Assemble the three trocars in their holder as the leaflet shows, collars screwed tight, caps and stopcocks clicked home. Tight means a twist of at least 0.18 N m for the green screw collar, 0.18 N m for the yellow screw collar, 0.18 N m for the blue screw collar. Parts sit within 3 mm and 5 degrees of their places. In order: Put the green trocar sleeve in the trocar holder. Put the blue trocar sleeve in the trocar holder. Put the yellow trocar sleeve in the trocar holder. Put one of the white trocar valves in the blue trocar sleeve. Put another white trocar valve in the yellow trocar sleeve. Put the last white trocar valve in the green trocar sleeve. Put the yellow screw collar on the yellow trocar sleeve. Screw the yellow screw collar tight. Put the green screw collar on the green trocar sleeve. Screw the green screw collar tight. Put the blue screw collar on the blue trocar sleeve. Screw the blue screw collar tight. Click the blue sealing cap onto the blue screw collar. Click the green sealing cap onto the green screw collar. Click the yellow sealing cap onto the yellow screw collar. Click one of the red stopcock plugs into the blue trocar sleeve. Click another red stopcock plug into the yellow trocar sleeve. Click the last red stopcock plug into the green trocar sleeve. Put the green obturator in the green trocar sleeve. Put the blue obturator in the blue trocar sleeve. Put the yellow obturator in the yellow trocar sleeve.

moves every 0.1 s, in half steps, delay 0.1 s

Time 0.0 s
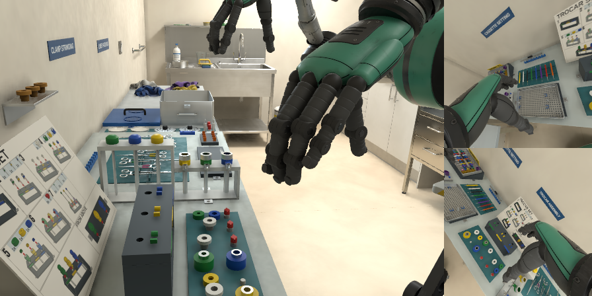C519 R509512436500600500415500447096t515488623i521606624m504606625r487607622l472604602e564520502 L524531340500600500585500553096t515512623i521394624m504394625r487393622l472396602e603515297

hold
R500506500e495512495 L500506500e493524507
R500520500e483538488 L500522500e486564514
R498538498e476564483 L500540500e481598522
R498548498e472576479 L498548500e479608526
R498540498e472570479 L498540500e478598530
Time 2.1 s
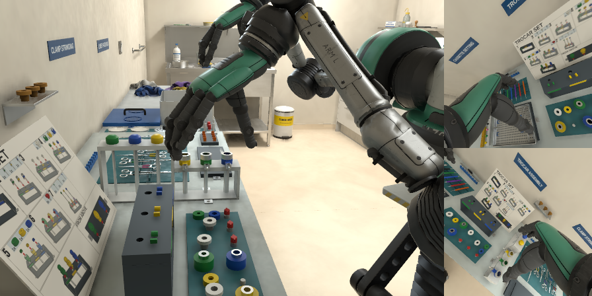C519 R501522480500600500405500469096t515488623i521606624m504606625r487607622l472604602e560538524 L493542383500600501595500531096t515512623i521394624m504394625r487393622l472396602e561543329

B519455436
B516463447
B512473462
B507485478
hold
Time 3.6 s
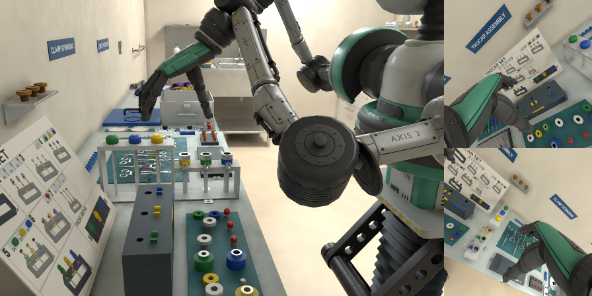C519 R504522517500600500401500488096t515488623i521606624m504606625r487607622l472604602e571538552 L477541423500600501599500512096t515512623i521394624m504394625r487393622l472396602e529543362

L544486433e515472411
L549484425e523472406
L552482420e531474409
L552482420e537470410
L552482422e548460403
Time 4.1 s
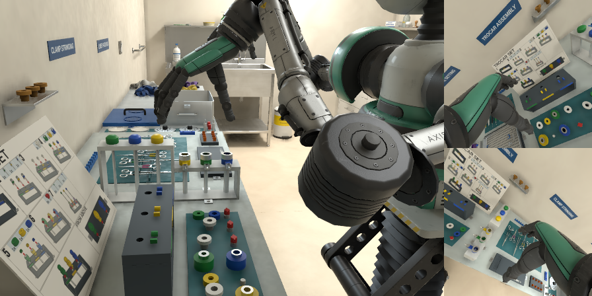C519 R504522517500600500401500488096t515488623i521606624m504606625r487607622l472604602e571538552 L489538406499600501599501512096t515512623i521394624m504394625r487393622l472396602e534537342

L551482424e558448402
L552482422e572442402
L554484420e584446407
L554482420e592448418
L552482422e597462427
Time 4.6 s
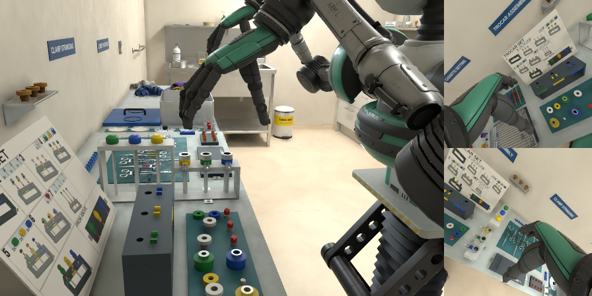C519 R503522517500600500401500488096t515488623i521606624m504606625r487607622l472604602e571539552 L502534386499600500599501512096t515512623i521394624m504394625r487393622l472396602e550525318

L551482424e596478441
L551484424500500498500
L549482423
L552484422
L552484422
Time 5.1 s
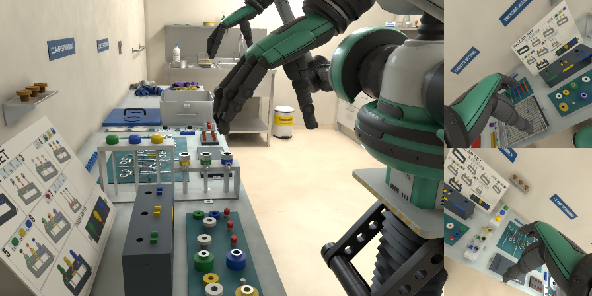C519 R504522517500600500401500488096t515488623i521606624m504606625r487607622l472604602e571538552 L515530366499600501599501512096t515512623i521394624m504394625r487393622l472396602e575520303

L551484424
L544486435
L534488448
L520494470
hold
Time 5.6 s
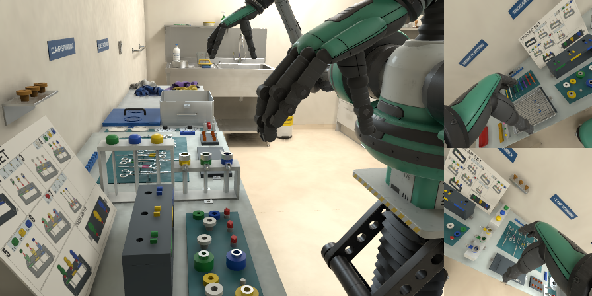C519 R504522517500600500401500488096t515488623i521606624m504606625r487607622l472604602e571538552 L527527350499600500599501512096t515512623i521394624m504394625r487393622l472396602e601520298

hold
hold
hold
hold
Rr500499500
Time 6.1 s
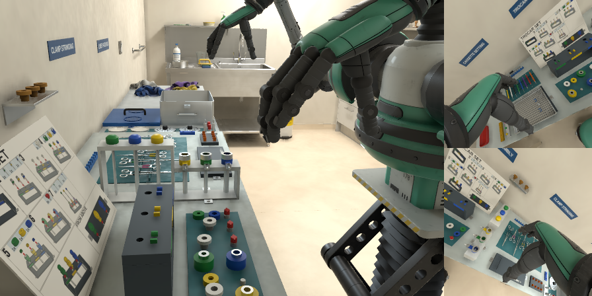C519 R503522517500600500401500488096t515488623i521606624m504606625r487607622l472604602e571538552 L527527349500600500599500512096t515512623i521394624m504394625r487393622l472396602e603520298

Ri501500500m501500500r500480501l501492504
Ri502500500m502500500r501448487l503463506
Ri502500500r502437457l507439486
Rr502458447l506446460
Rr502485460l505473455
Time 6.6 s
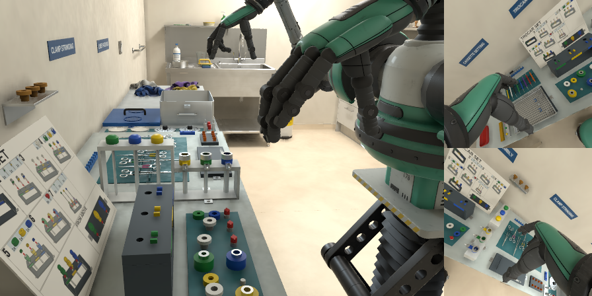C519 R504522517500600500401500488096t515488623i523605624m506606625r489545595l476552600e571538552 L527527349500600500599500512096t515512623i521394624m504394625r487393622l472396602e603520298

Rr501499487l501496473
Rr500500498l500500491
Rr500500498
Rr500500498l500500498
R498500498r500500498
R497502494r500500498l500500498
